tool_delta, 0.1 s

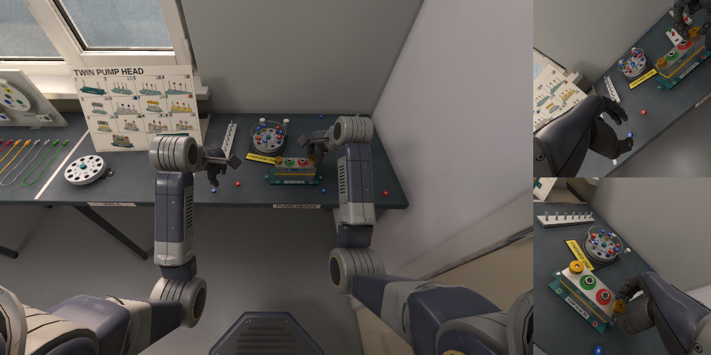R 156 533 492, 0 100 0, -17 0 99, 23, tips 16 27 124, 24 66 125, 6 66 125, -10 42 56, -22 41 51. L -140 503 394, -1 100 -1, -14 -1 -99, 31, tips 15 -24 124, 24 -70 125, 6 -70 125, -10 -40 66, -21 -39 59. Base. Head 0 52. Camera 635, 0 79 61, 100 0 0

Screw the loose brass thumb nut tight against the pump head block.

R500500500500500449499t500501500i500499500m500499500r500500500l501499501 L500500500500500500501t500500500i500500500m500500500r499501500l500500500
